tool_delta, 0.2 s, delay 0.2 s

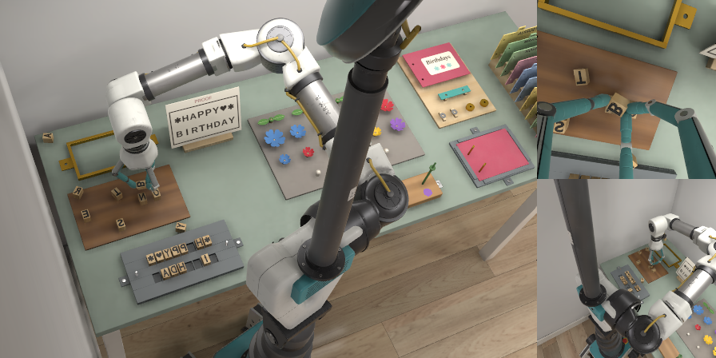R -130 1502 853, 7 99 8, 98 -8 15, 16, tips 0 -31 201, 6 3 199, -6 3 200. Base. Camera 1572, 10 86 50, 99 -11 0

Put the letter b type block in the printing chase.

R442545500496493419485t500504499i497497499m503496499 B500500500
